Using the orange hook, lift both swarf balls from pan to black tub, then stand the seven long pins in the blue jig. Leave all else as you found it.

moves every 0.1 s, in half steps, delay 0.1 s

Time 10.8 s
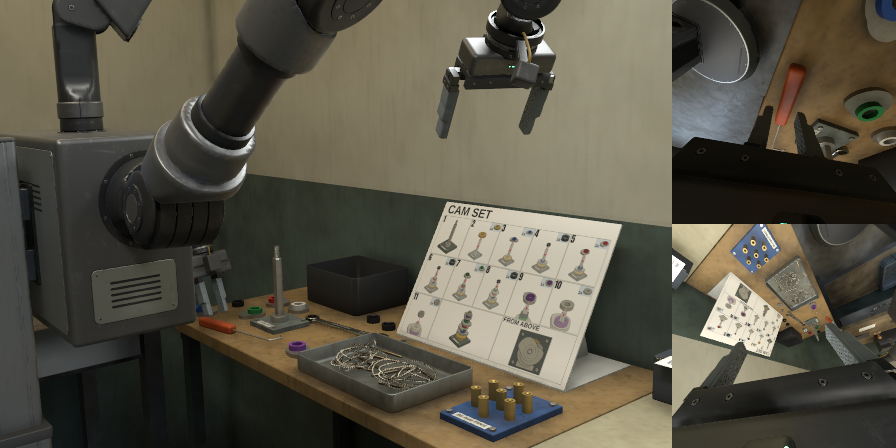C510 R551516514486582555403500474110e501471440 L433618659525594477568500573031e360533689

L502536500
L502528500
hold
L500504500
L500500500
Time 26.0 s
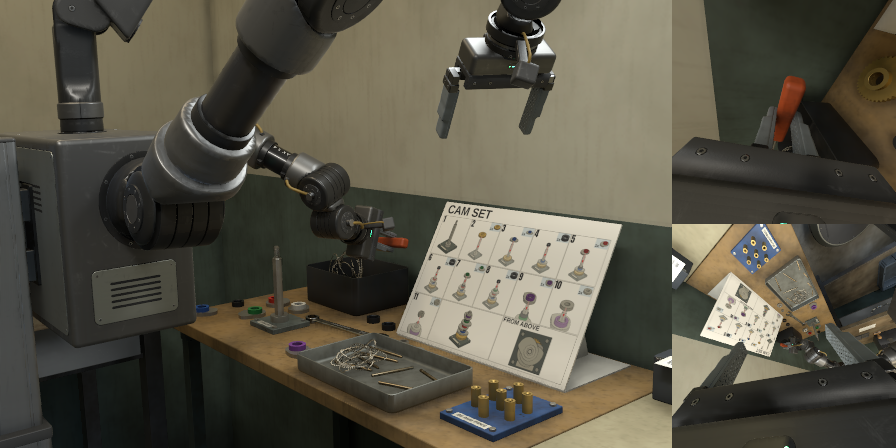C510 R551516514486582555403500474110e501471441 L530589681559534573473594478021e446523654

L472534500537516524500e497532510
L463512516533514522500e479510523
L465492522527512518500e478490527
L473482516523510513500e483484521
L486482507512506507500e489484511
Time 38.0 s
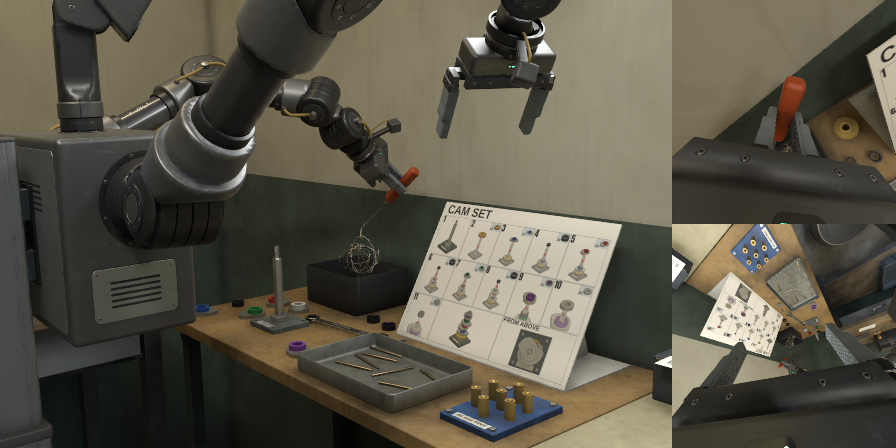C510 R551516514486582555403500474110e501471440 L538557686561563548496563423021e435496656

L501570458527514512500e524536495
L493576456537518514500e524542497
L485586453547524517500e526552498
L477596449557530523500e528564498
L473604444564534526500e528584502
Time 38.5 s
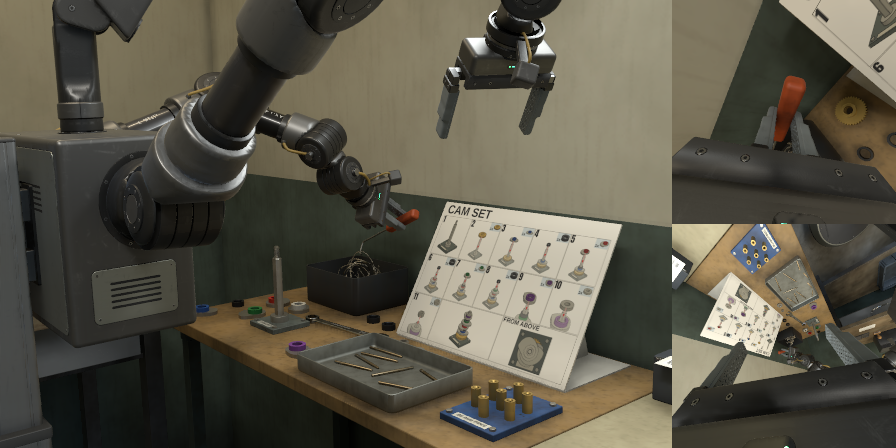C510 R551516514486582555403500474110e501471441 L536576675563553557477582448021e441505655

L470604442566534526500e530590496
L473594448561532522500e524590497
L474572470551526519500e510570501
L472550494541520516500e497546510
L467522514535518514500e485510519
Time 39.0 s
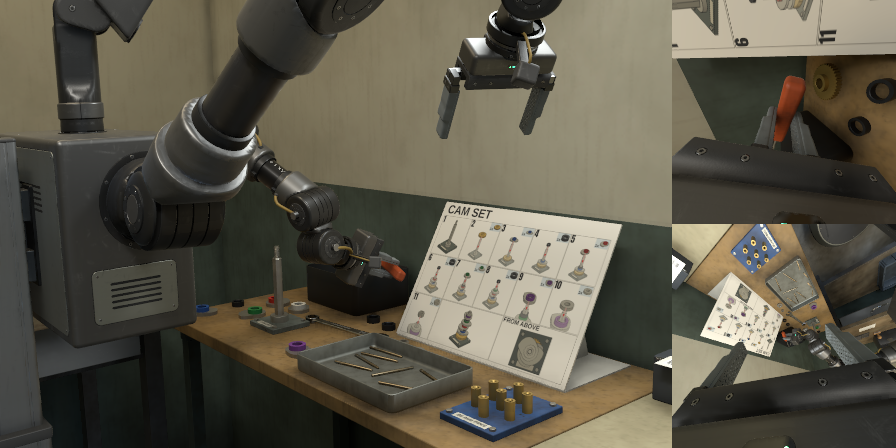C510 R551516514486582555403500474110e501472441 L529598664570536562453588502021e447525654

L461502524533518512500e479486523
L467484524527514510500e477474521
L475480516521510509500e479480519
L488482507512506505500e485486513
Le494496506
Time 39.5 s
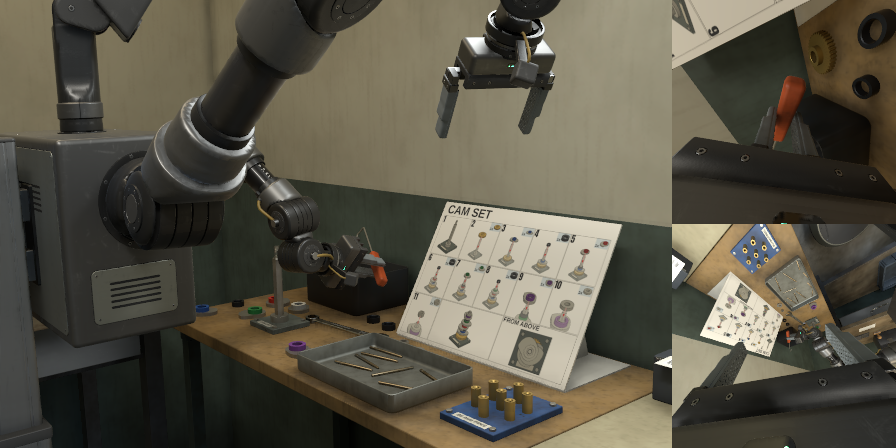C510 R551516514486582555403500474110e501471441 L522597669575528561447580528021e442523659

L500498502
hold
hold
L494486508490498495500e477492519
L487472517475496489500e449484543
L476450534459492484500e414480569
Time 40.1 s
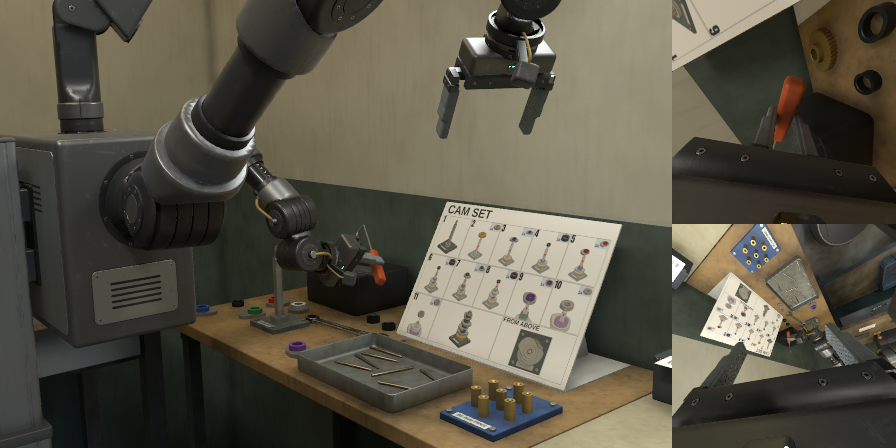C510 R551516514486582555403500474110e501471441 L522596669575528560448581527021e440523661

L469436544447488479500e391486579
L465422550438484476500e386480571
L465420550436482476500
L465422548437480480500
L465422550437478480500
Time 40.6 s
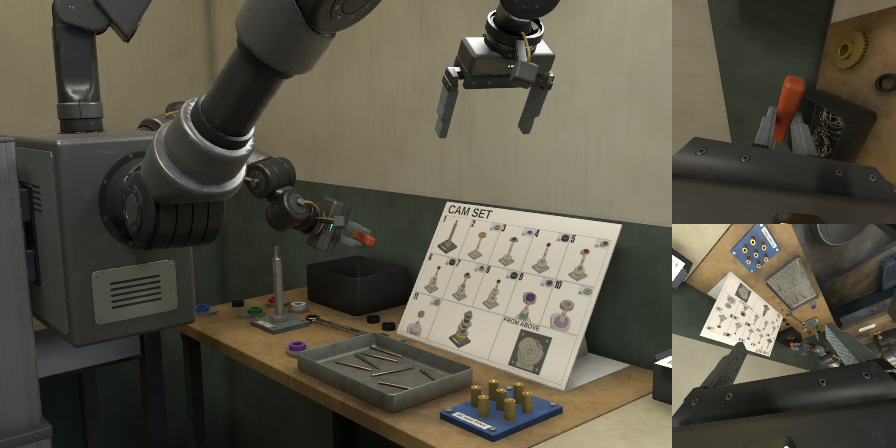C510 R550516515486582555403500474110e501472441 L515581679574541553462591483021e417518677

L463424550439476482500
L461424550439474484500
L455426549437472486500
L451428545439470488500
L442432542441468488500
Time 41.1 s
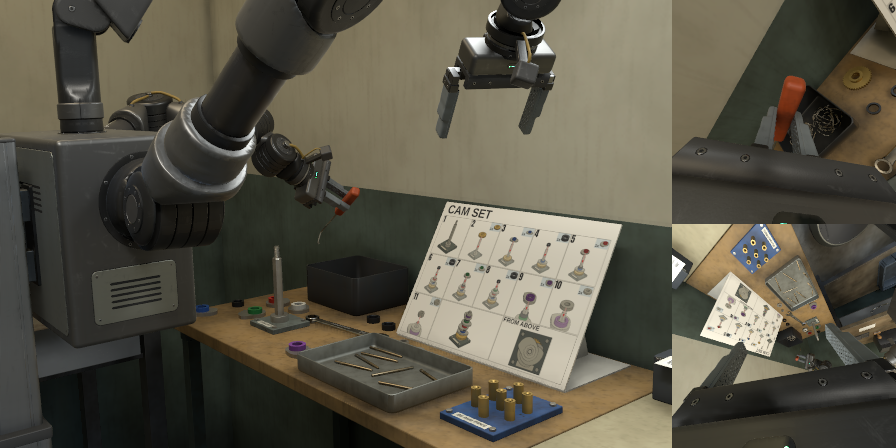C510 R551516515486582555403500474110e501472441 L506562692571557542483571432021e398511684

L434436538441466490500e442468501
L424446531441464492500
L415454525442462494500
L407470514442460496500
L402484504444460497500e432492500
